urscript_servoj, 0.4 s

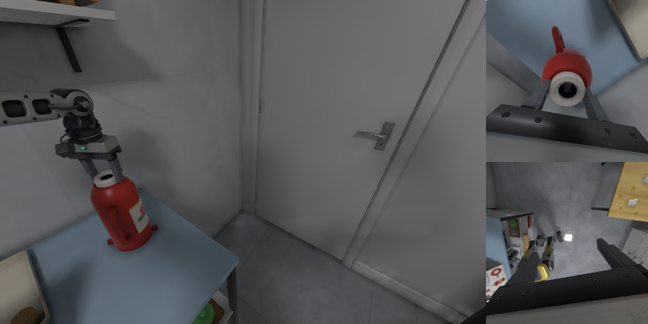R joints -7 129 33 83 -51 113 -165, 342 -400 529, 0 0 -100, 0 -100 0, 110. L joints -40 112 29 78 -71 80 -167, 427 516 258, 2 0 -100, -23 97 0, 61. Torso joints 468. Base. Head 16 31. Camera 124 22 565, 82 24 -51, 28 -96 0
servoj([-0.1207, 2.2443, 0.5729, 1.4407, -0.8960, 1.9788, -2.8833]) # right
rq_move(0) # right
servoj([-0.6982, 1.9507, 0.5084, 1.3638, -1.2385, 1.4009, -2.9221]) # left
rq_move(113) # left
set_torso([0.468])
set_base([0.000, 0.000, 0.0000])
set_head([0.2837, 0.5420])

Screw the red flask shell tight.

servoj([-0.1167, 2.2424, 0.5728, 1.4385, -0.8968, 1.9830, -2.8855]) # right
servoj([-0.6856, 1.9303, 0.5398, 1.3726, -1.2629, 1.4530, -2.9371]) # left
rq_move(136) # left
set_torso([0.467])
set_base([0.000, 0.000, -0.0001])
